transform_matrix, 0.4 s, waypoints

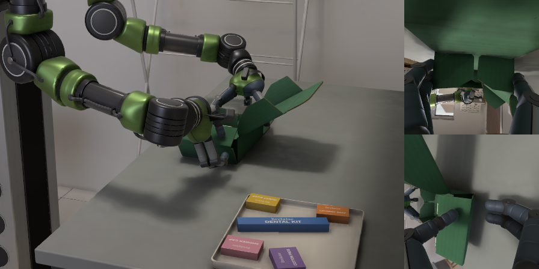R 456 -138 52, 35 61 -71, 12 -78 -62, 40, tips 0 -29 129, 12 28 131, -12 28 131. L 441 103 36, -8 -83 -56, 99 -10 2, 126, tips 0 78 143, 12 -65 145, -12 -68 149. Base. Camera 702 -1410 558, -21 91 -35, 97 23 2
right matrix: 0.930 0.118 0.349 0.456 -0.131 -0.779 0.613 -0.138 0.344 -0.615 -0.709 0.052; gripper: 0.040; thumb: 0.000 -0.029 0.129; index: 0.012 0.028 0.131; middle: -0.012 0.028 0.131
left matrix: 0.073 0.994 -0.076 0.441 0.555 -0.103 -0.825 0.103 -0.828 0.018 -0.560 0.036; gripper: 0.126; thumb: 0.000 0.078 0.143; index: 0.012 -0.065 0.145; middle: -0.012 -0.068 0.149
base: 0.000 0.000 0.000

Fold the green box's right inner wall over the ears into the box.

right matrix: 0.863 0.177 0.474 0.466 -0.128 -0.830 0.543 -0.091 0.489 -0.529 -0.693 0.051; gripper: 0.041; thumb: 0.000 -0.029 0.130; index: 0.012 0.029 0.131
left matrix: 0.074 0.994 -0.077 0.441 0.561 -0.105 -0.821 0.103 -0.825 0.018 -0.565 0.035; gripper: 0.112; thumb: 0.000 0.065 0.148; index: 0.012 -0.047 0.147; middle: -0.012 -0.063 0.151
